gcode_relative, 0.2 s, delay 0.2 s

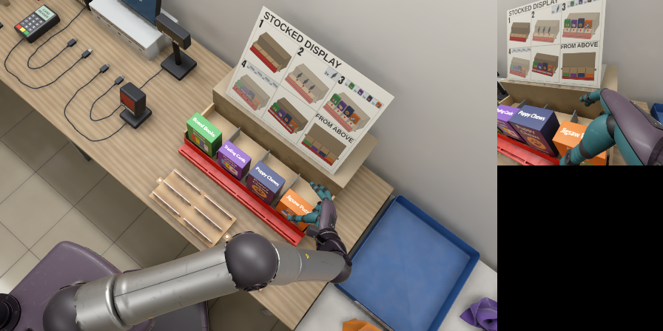R 610 -206 212, 6 71 -70, 100 0 10, 96, tips 15 -12 123, 24 107 124, 6 106 126, -10 40 66, -21 38 62. Base. Camera 229 -215 1322, 31 17 -94, 61 -79 7

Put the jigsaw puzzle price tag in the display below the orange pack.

G91 G1 X-12.3 Y9.1 Z3.0 A-3.9 B-0.5 C-1.0 S78.5
M100 (thumb) 0.0 5.2 -0.3
M100 (index) 0.0 -7.1 -1.0
M100 (middle) 0.0 -7.8 0.0
